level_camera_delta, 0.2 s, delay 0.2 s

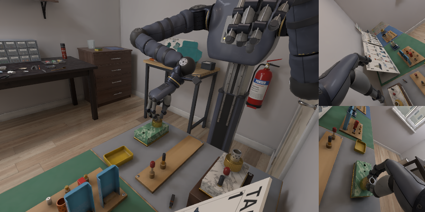R 19 325 572, -3 100 -3, -90 -4 -43, 12, tips 16 34 124, 24 60 125, 6 62 125, -10 43 56, -22 42 50. L 149 16 308, -11 98 -13, 63 17 75, 96, tips 15 12 123, 21 -106 124, 4 -106 125, -13 -107 122, -28 -104 102. Camera 404, 3 44 90, 100 -7 0

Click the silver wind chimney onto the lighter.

R500493500500500500488t499511497i499494498m500494498r500500500l500500500 L499500500
